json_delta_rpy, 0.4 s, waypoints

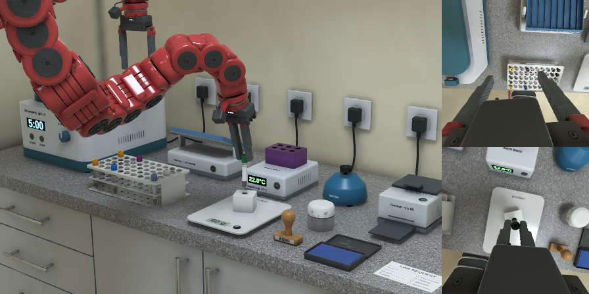R 628 -280 1066, 30 3 -95, 11 -99 0, 15. L 716 145 1225, 0 0 -100, 14 -99 0, 80. Camera -715 -1274 1570, 75 60 -28, 62 -79 -2

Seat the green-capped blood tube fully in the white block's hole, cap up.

{"right": {"position": {"x": -1.0, "y": 0.5, "z": -12.7}, "rotation": {"roll": 1.1, "pitch": -2.9, "yaw": -0.5}, "grip": 0.00}, "left": {"position": {"x": 0.1, "y": -0.1, "z": 0.1}}}
